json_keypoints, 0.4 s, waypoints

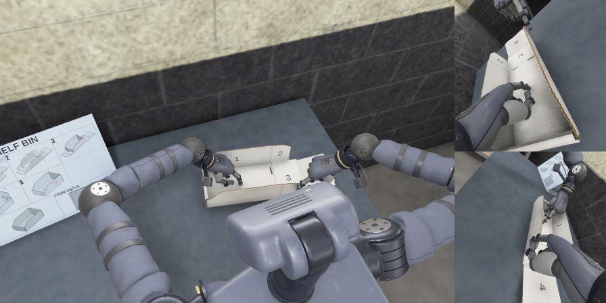R 363 -303 78, -4 -8 -100, 44 89 -9, 0, tips 33 78 94, 29 110 121, 5 40 64, -10 38 59, -22 37 54. L 514 -29 18, 1 13 -99, 2 99 13, 0, tips 33 -78 94, 30 -112 120, 5 -40 64, -10 -38 59, -22 -38 54. Camera -96 170 1069, 56 -20 -80, -34 -94 0
{"right": {"points": [367.2, -293.6, 197.8, 358.3, -312.2, 79.1, 367.1, -294.3, 77.3], "thumb": [33.2, 77.8, 94.2], "index": [28.9, 110.0, 121.3], "middle": [5.2, 40.1, 64.1], "ring": [-9.7, 38.1, 58.7], "little": [-22.2, 37.2, 54.1]}, "left": {"points": [513.5, -44.3, 137.2, 514.7, -19.1, 19.4, 514.2, -39.0, 16.9], "thumb": [32.9, -77.9, 94.4], "index": [30.2, -112.4, 119.9], "middle": [5.3, -40.3, 64.3], "ring": [-9.7, -37.8, 58.7], "little": [-22.2, -37.8, 54.4]}}

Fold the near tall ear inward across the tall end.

{"right": {"points": [433.9, -286.8, 196.0, 419.4, -302.5, 77.5, 426.9, -284.0, 75.9], "thumb": [33.1, 77.8, 94.9], "index": [29.0, 110.2, 121.7], "middle": [5.3, 40.0, 64.2], "ring": [-9.7, 38.1, 58.6], "little": [-22.1, 37.2, 53.9]}, "left": {"points": [513.1, -48.1, 123.3, 514.1, -17.4, 6.9, 513.7, -37.1, 3.4], "thumb": [32.8, -77.9, 94.4], "index": [28.1, -109.2, 121.4], "middle": [5.2, -40.3, 64.2], "ring": [-9.7, -37.9, 58.6], "little": [-22.0, -37.8, 54.3]}}
